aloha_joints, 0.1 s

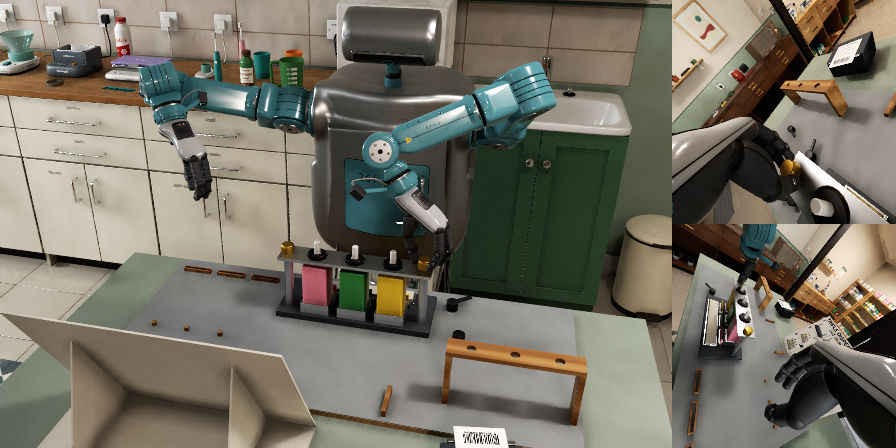R joints 142 77 -109 108 114 -72 -12, 462 -328 253, -1 1 -100, 72 70 0, 32, tips 15 23 124, 24 70 125, 6 70 125. L joints 134 13 -119 100 101 -99 148, 486 134 165, -1 1 -100, -30 -95 0, 18, tips 15 -31 124, 24 -64 125, 6 -64 125. Torso joints 243. Base. Camera 1622 247 834, -86 -21 -46, -24 97 0
[2.336, 0.220, -2.068, 1.752, 1.770, -1.729, 2.580, 0.19, 0.015, -0.031, 0.124, 0.024, -0.064, 0.125, 0.006, -0.064, 0.125, 2.484, 1.345, -1.908, 1.885, 1.989, -1.249, -0.215, 0.33, 0.015, 0.023, 0.124, 0.024, 0.070, 0.125, 0.006, 0.070, 0.125, 0.243, 0.000, 0.000, 0.000]

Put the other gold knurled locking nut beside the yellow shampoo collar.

[2.357, 0.311, -2.048, 1.912, 1.606, -1.628, 2.379, 0.03, 0.016, -0.043, 0.120, 0.023, -0.057, 0.123, 0.006, -0.058, 0.123, 2.483, 1.343, -1.908, 1.884, 1.989, -1.248, -0.215, 0.34, 0.015, 0.023, 0.124, 0.024, 0.070, 0.125, 0.006, 0.070, 0.125, 0.243, 0.000, 0.000, 0.000]
